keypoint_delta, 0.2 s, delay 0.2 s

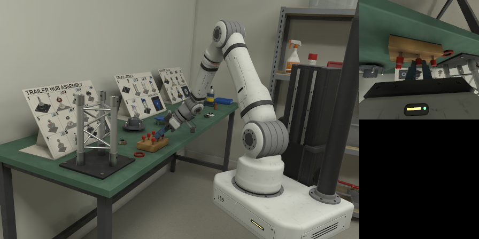R -74 427 1300, -71 70 1, -1 1 -100, 15. Base. Camera 490, 2 26 97, 100 -7 0

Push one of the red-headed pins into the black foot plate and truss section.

R500461500500499486500499515 B500500500
